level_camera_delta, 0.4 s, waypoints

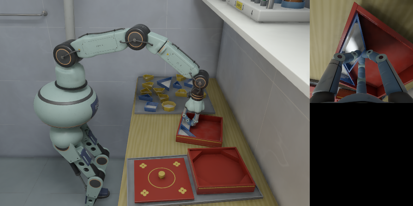R 195 741 1088, -10 100 3, 97 10 -24, 0, tips 0 -9 146, 6 4 145, -5 4 146. Base. Camera 773, 0 50 87, 100 -1 0

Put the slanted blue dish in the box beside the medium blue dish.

R500501500500500500510t500492500i506504501m493504501
